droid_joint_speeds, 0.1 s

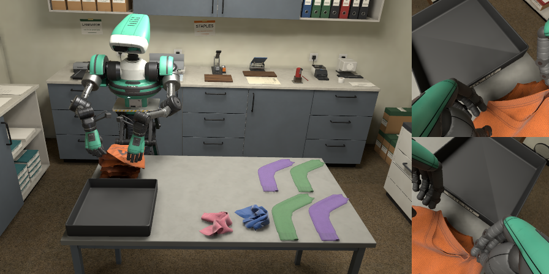R joints 62 12 -35 62 46 -96 26, 577 -86 157, -49 17 -85, 87 12 -48, 0, tips 14 51 120, 23 51 124, 4 53 124, -12 49 122, -28 51 109. L joints 65 7 -39 52 48 -92 29, 588 53 145, -51 -22 -83, -86 10 51, 23, tips 15 -28 124, 21 -66 126, 4 -66 125, -13 -66 122, -27 -69 110. Torso joints 317. Base. Camera 2142 345 1012, -90 5 -44, 4 100 3

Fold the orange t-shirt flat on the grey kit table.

[0.00, 0.00, 0.00, 0.00, 0.00, 0.00, 0.00, 1.00, 0.000, 0.000, 0.000, 0.000, 0.000, 0.000, 0.000, 0.000, 0.000, 0.000, 0.000, 0.000, 0.000, 0.000, 0.000, 0.08, -0.11, -0.01, -0.27, -0.02, 0.08, -0.01, 0.67, 0.000, 0.000, 0.000, 0.000, -0.010, 0.000, 0.000, 0.000, 0.000, 0.000, 0.000, 0.000, -0.001, -0.010, 0.000, 0.000, 0.000, 0.000, 0.00]
